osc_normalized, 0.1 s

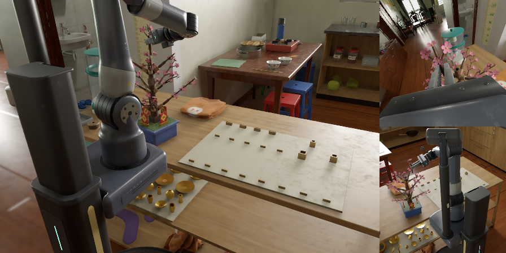R 411 137 1227, 19 92 -34, 98 -20 1, 10. Base. Camera -544 -630 1449, 76 47 -44, 52 -86 -3

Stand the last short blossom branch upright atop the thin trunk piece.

[-0.003, 0.005, -0.002, 0.000, 0.000, 0.000, 1.00, 0.000, 0.000, 0.000]
